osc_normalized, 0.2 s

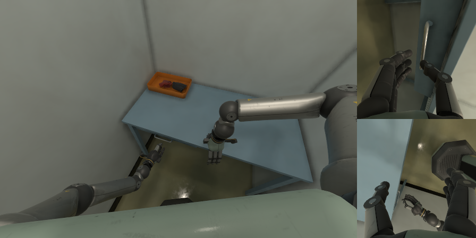R 404 -208 935, 9 0 -100, -100 5 -9, 123, tips 0 -71 145, 23 70 147, 0 70 147, -23 70 147. L 548 82 715, 82 -40 -40, 36 -18 91, 18, tips 0 17 149, 23 -18 151, 0 -19 151, -23 -17 151. Base. Head -6 53. Camera 128 -8 1590, 60 -6 -80, -10 -100 0

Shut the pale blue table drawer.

[0.000, 0.000, 0.000, 0.000, 0.000, 0.000, -1.00, 0.000, -0.010, 0.000, 0.000, 0.013, -0.001, 0.000, 0.013, -0.001, 0.000, 0.013, -0.001, -0.119, 0.055, 0.027, 0.018, 0.029, 0.002, -0.97, 0.000, 0.124, -0.034, 0.000, -0.108, -0.024, 0.000, -0.152, -0.039, 0.000, -0.123, -0.027, 0.000, 0.000, 0.000, 0.000, 0.000]
